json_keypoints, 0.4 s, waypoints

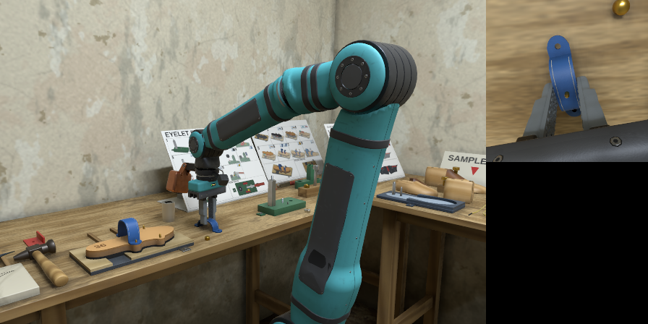R 417 -154 30, 0 0 -100, 22 98 0, 23. Camera -189 782 386, 46 -87 -17, -89 -46 0
{"arm": {"points": [417.0, -153.4, 149.8, 412.2, -174.7, 29.9, 421.7, -132.4, 29.8]}}

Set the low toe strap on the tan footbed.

{"arm": {"points": [417.2, -153.3, 155.9, 415.1, -163.5, 35.9, 419.5, -143.6, 35.8]}}
